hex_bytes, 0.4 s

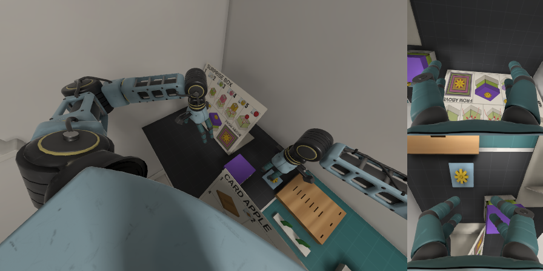R 275 532 183, -4 100 6, -82 0 -58, 52, tips 19 -33 132, 19 34 131, -19 35 132, -19 -35 132. L -23 474 343, 0 100 0, -63 0 78, 112, tips 19 66 131, 19 -66 131, -19 -66 131, -19 66 131. Base. Camera 665, 0 84 54, 100 0 0

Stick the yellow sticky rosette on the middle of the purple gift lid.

93E6BF9A880B87A82A9CE80082C8018008058018007FA8018007FA801800800800800800800000800800800800800800800800800800800800800800800
